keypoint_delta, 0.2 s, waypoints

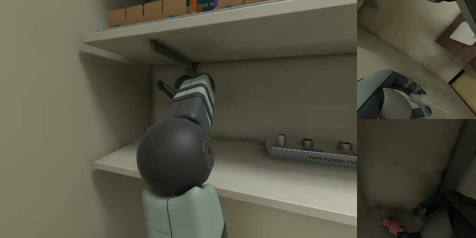R -23 124 592, -52 79 34, 57 1 82, 22, tips 13 15 105, 13 63 105, 5 36 62, -8 34 55. L -225 416 1, -1 100 0, -26 0 -97, 14, tips 12 -25 104, 20 -53 105, 5 -51 105, -8 -36 47. Base. Head -70 10. Camera 891, 0 17 98, 100 0 0

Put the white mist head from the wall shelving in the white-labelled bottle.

R482529515498499496503500503t500500500i500501500m500500499r500500500 L499500501505500513498500487t502484495i499511496m499508496r500501501 B500500500 E501500
